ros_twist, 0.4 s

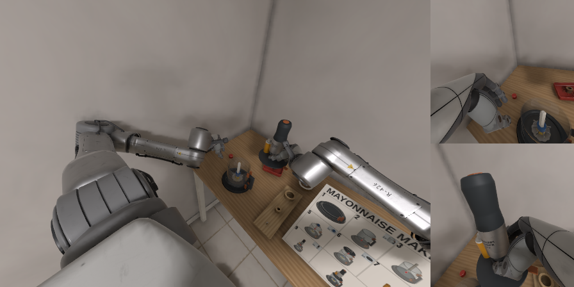R 616 226 267, 10 71 -70, 99 -12 2, 37, tips 14 23 134, 26 75 136, 7 77 135, -11 47 60. L 499 437 201, 28 -21 -94, -68 -73 -4, 27, tips 15 -29 134, 26 -72 135, 7 -72 135, -11 -43 71. Base. Camera 113 66 724, 51 55 -65, 73 -68 0

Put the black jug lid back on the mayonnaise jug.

right_twist: {linear: {x: -0.094, y: 0.192, z: -0.067}, angular: {x: 0.00, y: -0.01, z: 0.29}}
right_gripper: {position: 0.022}
right_thumb: {thumb_x: 0.000, thumb_y: 0.000, thumb_z: 0.000}
right_index: {index_x: 0.000, index_y: 0.000, index_z: 0.000}
right_middle: {middle_x: 0.000, middle_y: 0.000, middle_z: 0.000}
right_ring: {ring_x: 0.000, ring_y: 0.000, ring_z: 0.000}
left_twist: {linear: {x: -0.082, y: 0.121, z: 0.005}, angular: {x: -0.41, y: -0.39, z: -0.12}}
left_gripper: {position: 0.027}
left_thumb: {thumb_x: 0.000, thumb_y: 0.000, thumb_z: 0.000}
left_index: {index_x: 0.000, index_y: 0.000, index_z: 0.000}
left_middle: {middle_x: 0.000, middle_y: 0.000, middle_z: 0.000}
left_ring: {ring_x: 0.000, ring_y: 0.000, ring_z: 0.000}
cmd_vel: {linear: {x: 0.000, y: 0.000}, angular: {z: 0.000}}
